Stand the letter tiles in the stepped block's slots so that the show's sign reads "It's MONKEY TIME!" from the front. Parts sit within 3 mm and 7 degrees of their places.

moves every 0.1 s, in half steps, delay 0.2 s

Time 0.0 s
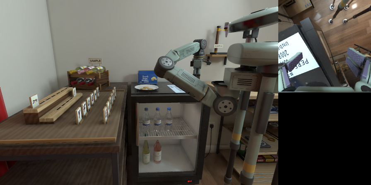C515 R601554522500600500464500407120e535525470

hold
R500496500
R500482500e500482500
R500464500e500464500
R500450500e500450500
R500444500e502448500
R500444500e502450500
R500452500e502454500
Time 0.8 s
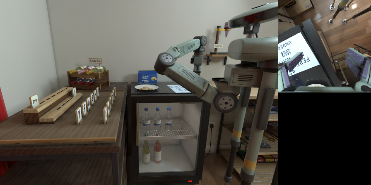C515 R601548522500600500464500407120e535519470

R500458500e500458500
R500462500e498458500
R500472500e496464500
R500484500
hold
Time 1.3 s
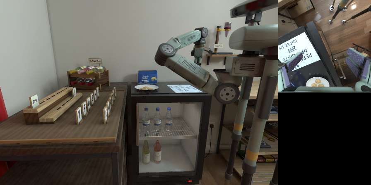C515 R601536522500600500464500407120e535507470

hold
hold
hold
hold
B505502501
B515506503
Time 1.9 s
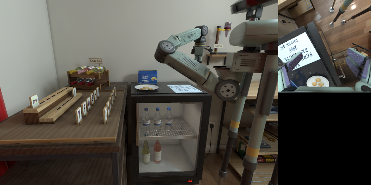C515 R601534522500600500464500407120e535505470

B527511506
B537515508
B546518510
B554521511
B559524512
